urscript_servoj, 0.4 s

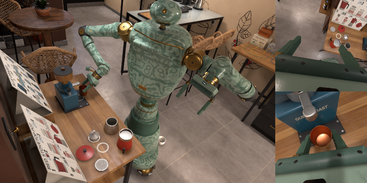R joints 55 74 -119 131 15 -98 -21, 294 -395 89, 61 -38 -69, -51 -86 2, 57. L joints 9 79 30 136 123 -104 -119, 378 343 464, 62 -22 -75, -29 -96 4, 110. Torso joints 419. Base. Camera 1052 425 1005, -69 -35 -63, -54 83 14
servoj([0.9522, 1.2838, -2.0822, 2.2849, 0.2680, -1.7065, -0.3669]) # right
rq_move(123) # right
servoj([0.1654, 1.3749, 0.5281, 2.3740, 2.1462, -1.8068, -2.0829]) # left
rq_move(0) # left
set_torso([0.419])
set_base([0.000, 0.000, 0.0000])

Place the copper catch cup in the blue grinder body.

servoj([1.0007, 1.2682, -2.0553, 2.1950, 0.2813, -1.5802, -0.4497]) # right
rq_move(145) # right
servoj([0.1648, 1.3730, 0.5294, 2.3742, 2.1468, -1.8084, -2.0827]) # left
set_base([0.000, 0.000, -0.0001])
